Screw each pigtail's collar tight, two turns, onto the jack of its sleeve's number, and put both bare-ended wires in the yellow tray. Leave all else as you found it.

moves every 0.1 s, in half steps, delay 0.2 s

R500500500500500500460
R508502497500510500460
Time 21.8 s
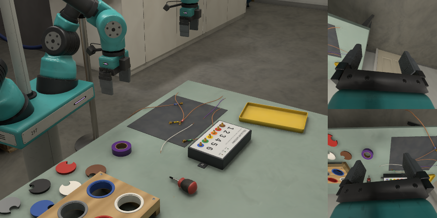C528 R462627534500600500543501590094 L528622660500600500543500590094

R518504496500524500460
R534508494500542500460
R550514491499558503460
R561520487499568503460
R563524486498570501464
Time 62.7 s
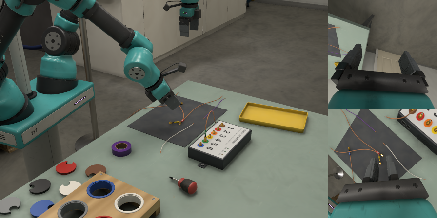C528 R509647541555581523529507405023 L528622660500600500543500590094

R496504506497490510500
R494506508495490510500
R489514517485482524500
R483526523473470543500
R482534521467470550500
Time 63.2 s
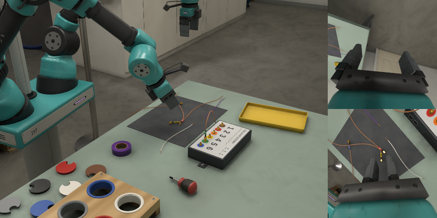C528 R507648543545586524536507407023 L528622660500600500543500590094

R485538518464474549500
R491538512471480538500
R496538506480488526500
R497526503488494515500
hold
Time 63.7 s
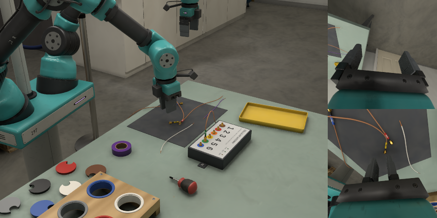C528 R503656548504600503556501417023 L528622660500600500543500590094

R500500500
hold
hold
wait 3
R502516493
R504530486
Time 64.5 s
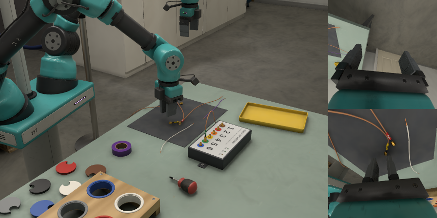C528 R503659548497600498558500419023 L528622660500600500543500590094

R504538488
R502534493
R501526496
R499516498
R500510500
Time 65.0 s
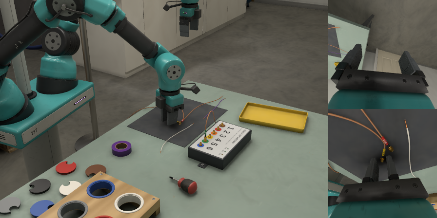C528 R504667545497600498558500419023 L528622660500600500543500590094

R500506500
hold
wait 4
R500502500500502500477
hold
hold
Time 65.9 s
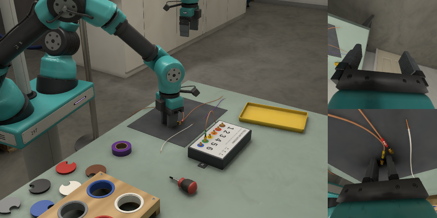C528 R504669545497600498558500419022 L528622660500600500543500590094

hold
hold
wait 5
R499498496500496500500
R497496491500494500500
R491494480500488500500
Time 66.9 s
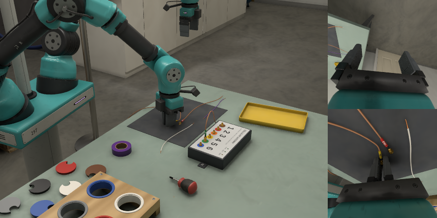C528 R504669545498600498558500418008 L528622660500600500543500590094

R488496470500484500500
R488500472500484500500
R491504480498488501510
R496504489
R499502496500498500500
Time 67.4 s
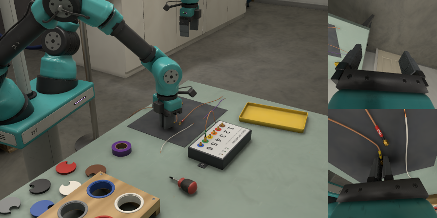C528 R501668540498600498567500425008 L528622660500600500543500590094

R500500500
hold
hold
R507498508500506500500
R516496516500510500500
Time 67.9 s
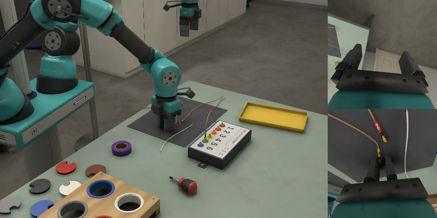C528 R501669538498600498569500427018 L528622660500600500543500590094

R520496521500512500500
R517498519500512500500
R510500511500508500500
hold
R500500500
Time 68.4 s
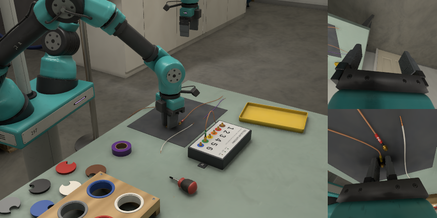C528 R504668542497600498562500422018 L528622660500600500543500590094

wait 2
R500502500
R500504500
R500506500
R500506500
hold
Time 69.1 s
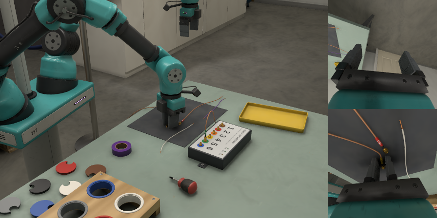C528 R505669543497600498561500421018 L528622660500600500543500590094

hold
hold
hold
hold
R500502500500500500482
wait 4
